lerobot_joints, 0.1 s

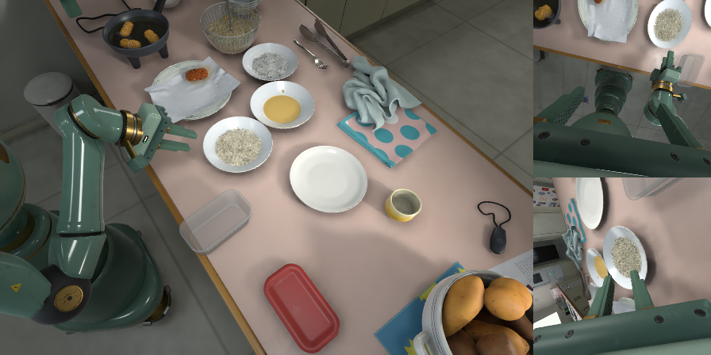R joints 25 27 -42 122 32 -111 172, 487 -184 141, 73 -13 -67, -68 -3 -73, 26. L joints 125 6 -95 80 -96 115 -144, 411 -23 423, 0 0 -100, 0 -100 0, 110. Torso joints 435. Camera 386 -633 697, 30 41 -86, 82 -58 1
{"right_j1.pos": 25.1, "right_j2.pos": 27.5, "right_j3.pos": -41.5, "right_j4.pos": 121.8, "right_j5.pos": 32.3, "right_j6.pos": -110.6, "right_j7.pos": 172.2, "right_grip.pos": 24, "left_j1.pos": 125.2, "left_j2.pos": 5.9, "left_j3.pos": -95.5, "left_j4.pos": 80.4, "left_j5.pos": -96.2, "left_j6.pos": 114.6, "left_j7.pos": -143.9, "left_grip.pos": 100, "t1.pos": 434.6}

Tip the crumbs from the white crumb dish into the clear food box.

{"right_j1.pos": 20.1, "right_j2.pos": 16.9, "right_j3.pos": -39.4, "right_j4.pos": 115.6, "right_j5.pos": 15.3, "right_j6.pos": -106.3, "right_j7.pos": 173.3, "right_grip.pos": 24, "left_j1.pos": 125.3, "left_j2.pos": 6.0, "left_j3.pos": -95.4, "left_j4.pos": 80.5, "left_j5.pos": -96.2, "left_j6.pos": 114.6, "left_j7.pos": -143.9, "left_grip.pos": 100, "t1.pos": 434.0}
